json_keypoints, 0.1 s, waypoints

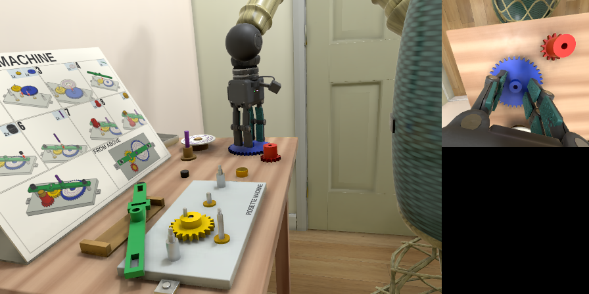R 517 -86 33, 0 0 -100, 31 95 0, 43. Camera 272 726 268, 36 -89 -29, -93 -35 -8
{"arm": {"points": [517.1, -86.4, 153.3, 507.2, -116.4, 33.3, 527.0, -56.5, 33.3]}}

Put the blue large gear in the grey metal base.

{"arm": {"points": [516.9, -86.6, 147.9, 507.5, -116.6, 27.9, 526.7, -56.5, 27.9]}}
